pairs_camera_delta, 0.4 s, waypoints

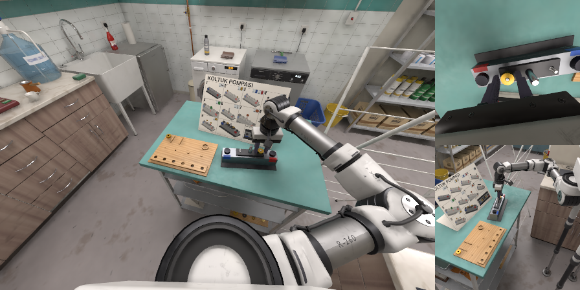R 194 24 647, 0 66 75, -100 -2 2, 33. Camera 1466, 0 -66 -75

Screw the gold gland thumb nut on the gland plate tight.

position x=+0 y=+0 z=+0 grip=-33
